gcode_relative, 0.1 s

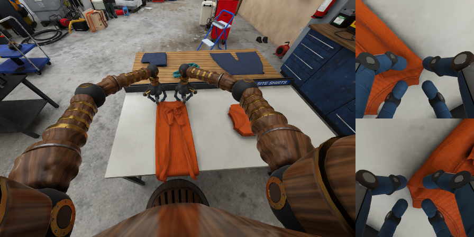R 832 -117 50, -1 0 -100, 0 100 0, 41, tips 0 -31 179, 31 0 179, 0 30 179, -31 0 179. L 840 101 51, 0 0 -100, 0 100 0, 42, tips 0 31 179, 31 0 179, 0 -31 179, -31 0 179. Base. Head -5 55. Camera 112 -6 806, 57 -5 -82, -9 -100 0

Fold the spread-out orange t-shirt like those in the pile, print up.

T1 G91 G1 X-0.1 Y0.0 Z-7.1 A0.0 B0.0 C0.0 S41.5
T2 G91 G1 X-0.3 Y-0.5 Z-7.1 A0.0 B0.2 C0.0 S42.4
